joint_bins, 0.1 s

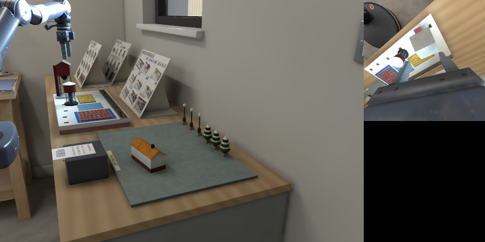R joints -57 56 25 0 99 74, 406 523 252, 1 0 -100, 31 95 0, 75. Torso joints 512. Base. Camera 303 -1121 452, 39 86 -33, 91 -40 1

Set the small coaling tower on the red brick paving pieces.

125 128 128 128 128 122 174 128 128 128 128
